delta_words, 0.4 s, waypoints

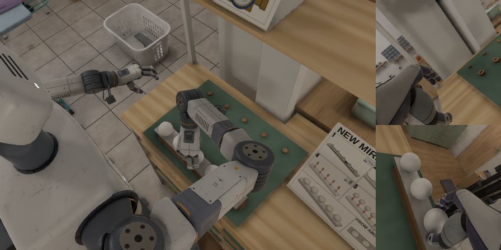R -81 942 438, 0 100 0, -15 0 -99, 50, tips 16 14 125, 24 78 126, 6 78 125, -10 40 65, -22 39 59. L -264 886 741, 41 88 23, -77 47 -43, 71, tips 15 -4 124, 23 -90 125, 6 -90 125, -10 -40 66, -21 -39 60. Base. Camera 1022, -10 85 52, 99 12 0

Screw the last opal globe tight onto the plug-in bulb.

R right 0 cw 8 close 18t500518497i499491499m500492498r500500495l501501496 L right 0 open 1t500501500r500500500l500500500 B500500500
